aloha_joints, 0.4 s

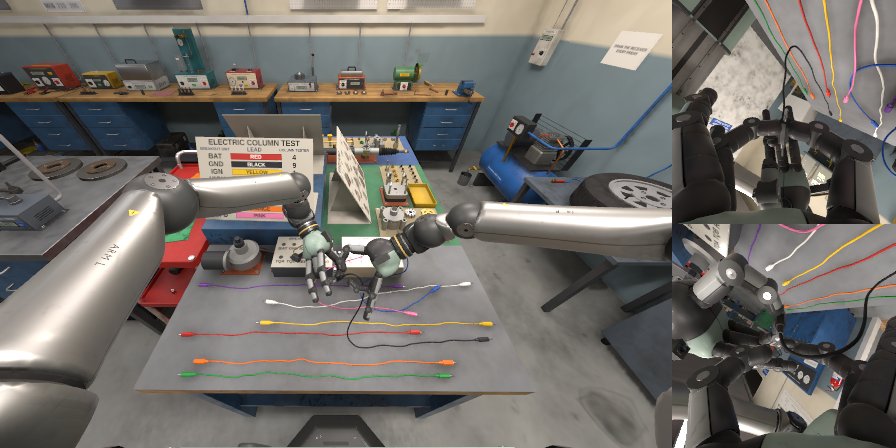R joints 95 50 -115 113 -22 30 -68, 450 -23 197, -17 82 -55, -70 -49 -52, 22, tips 0 -21 129, 23 103 129, 0 19 130, -23 102 130. L joints 90 12 -115 64 -69 71 -58, 458 -6 163, -71 -50 -50, 70 -51 -49, 4, tips 0 12 127, 23 -78 145, 0 -9 130, -23 -78 145. Torso joints 858. Base. Head 0 44. Camera 139 -3 688, 72 0 -70, 0 -100 0
[1.570, 0.210, -2.009, 1.115, -1.209, 1.235, -1.014, 0.03, 0.000, 0.012, 0.127, 0.023, -0.078, 0.145, 0.000, -0.009, 0.130, -0.023, -0.078, 0.145, 1.659, 0.873, -2.006, 1.971, -0.389, 0.515, -1.182, 0.18, 0.000, -0.021, 0.129, 0.023, 0.103, 0.129, 0.000, 0.019, 0.130, -0.023, 0.102, 0.130, 0.858, 0.000, 0.000, 0.000, -0.001, 0.768]

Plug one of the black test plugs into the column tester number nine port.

[1.567, 0.217, -1.999, 1.123, -1.210, 1.223, -1.008, 0.00, 0.000, -0.003, 0.117, 0.023, -0.078, 0.145, 0.000, 0.016, 0.111, -0.023, -0.078, 0.145, 1.606, 0.819, -2.011, 1.903, -0.364, 0.506, -1.209, 0.18, 0.000, -0.021, 0.128, 0.023, 0.103, 0.129, 0.000, 0.018, 0.130, -0.023, 0.103, 0.129, 0.858, 0.000, 0.000, 0.000, -0.003, 0.769]
